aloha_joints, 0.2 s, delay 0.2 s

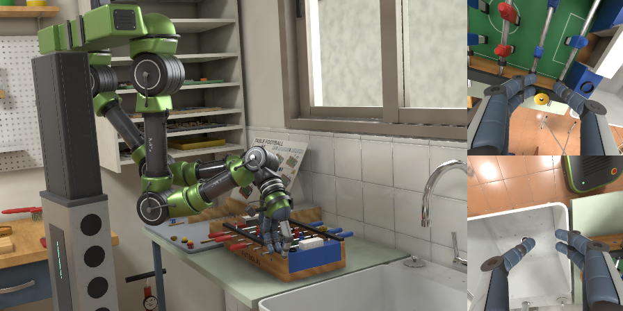R joints 58 -11 128 -27 -87 -140, 216 -536 157, 0 0 -100, 24 97 0, 31, tips 0 -24 145, 12 24 146, -12 24 146. L joints -58 29 70 21 -63 147, 377 -335 117, 0 -3 -100, 4 -100 3, 25, tips 0 21 145, 12 -21 147, -12 -22 147. Torso joints 749. Base. Camera -653 -1521 589, 60 79 -13, 79 -61 -7
[-1.019, 0.511, 1.216, 0.375, -1.097, 2.569, 0.20, 0.000, 0.021, 0.145, 0.012, -0.021, 0.147, -0.012, -0.022, 0.147, 1.015, -0.189, 2.241, -0.476, -1.522, -2.452, 0.25, 0.000, -0.024, 0.145, 0.012, 0.024, 0.146, -0.012, 0.024, 0.146, 0.749, 0.000, 0.000, 0.000]

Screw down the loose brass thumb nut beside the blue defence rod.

[-1.080, 0.453, 1.305, 0.187, -1.051, 2.867, 0.19, 0.000, 0.020, 0.145, 0.012, -0.019, 0.147, -0.012, -0.020, 0.147, 1.016, -0.189, 2.241, -0.475, -1.522, -2.453, 0.25, 0.000, -0.025, 0.145, 0.012, 0.024, 0.146, -0.012, 0.023, 0.147, 0.749, 0.000, 0.000, 0.000]
